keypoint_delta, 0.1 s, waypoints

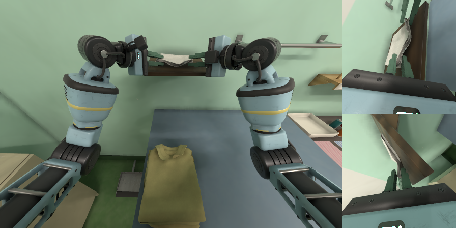R 80 146 448, -69 29 67, 0 92 -40, 14. L -43 146 454, 69 31 66, -1 91 -42, 14. Base. Head 0 43. Camera 532, 0 68 73, 100 0 0

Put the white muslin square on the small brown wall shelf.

R503499500501502500501502500 L497499501500502498500502498 B500500500 E503502
